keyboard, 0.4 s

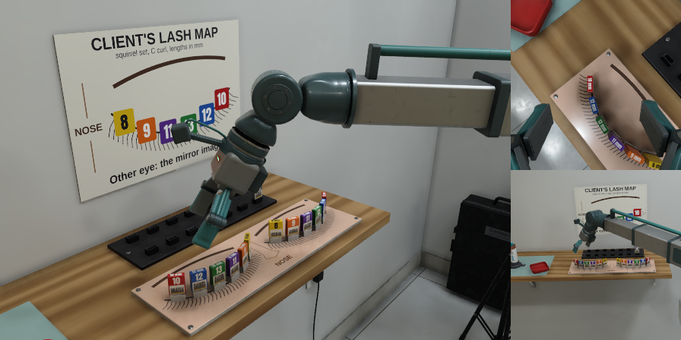R -89 340 619, -51 86 -9, -17 0 99, 89. Camera 461, 0 37 93, 100 1 0

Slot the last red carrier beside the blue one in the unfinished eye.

> d7 r12 w4 z7
